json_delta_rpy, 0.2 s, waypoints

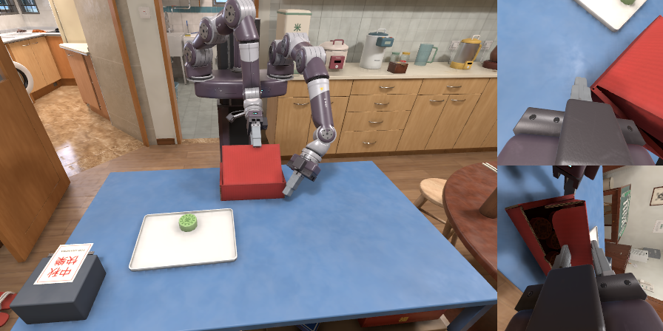R 521 17 142, 83 -2 -56, 56 -1 83, 41. L 652 108 41, 41 -58 -70, -82 -57 -2, 0. Base. Camera 1270 -94 566, -83 9 -55, 10 99 1

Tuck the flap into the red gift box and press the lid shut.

{"right": {"position": {"x": -5.1, "y": 4.3, "z": -21.5}, "rotation": {"roll": 0.3, "pitch": -3.3, "yaw": 0.0}, "grip": 0.43}, "left": {"position": {"x": -1.2, "y": -1.0, "z": -0.6}, "rotation": {"roll": -0.1, "pitch": 0.1, "yaw": -0.2}, "grip": 0.05}, "base": {"forward": 0.2, "left": -0.1, "turn_left": 0.0}}
